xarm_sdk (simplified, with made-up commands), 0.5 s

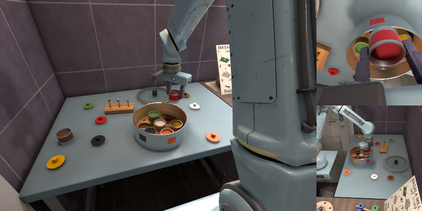R 512 -6 134, 0 0 -100, -81 -59 0, 47. Camera 17 188 402, 81 -24 -53, -28 -96 0
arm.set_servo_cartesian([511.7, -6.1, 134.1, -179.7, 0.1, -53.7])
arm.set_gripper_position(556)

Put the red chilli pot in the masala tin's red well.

arm.set_servo_cartesian([498.8, 22.6, 77.8, -180.2, 0.3, -53.2])
arm.set_gripper_position(447)
